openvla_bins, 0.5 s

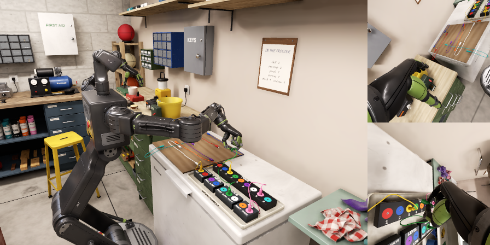R 243 142 1171, -7 99 -9, 99 6 -11, 0, tips 17 35 106, 19 56 108, 6 45 63, -10 43 56, -22 42 51. L -355 -263 1646, -1 94 34, -100 -1 0, 96, tips 15 12 123, 21 -106 124, 4 -106 125, -13 -107 122, -28 -104 102. Base. Camera 686, 0 -94 -34

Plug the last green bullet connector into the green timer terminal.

138 153 80 87 77 110 0 128 128 128 128 128 128 128 128 128 128 128 128 128 128 128 128 128 128 128 128 128 255 128 128 128 128 128 128 128 128 128 128 128 128 128 128 128 128 128 128
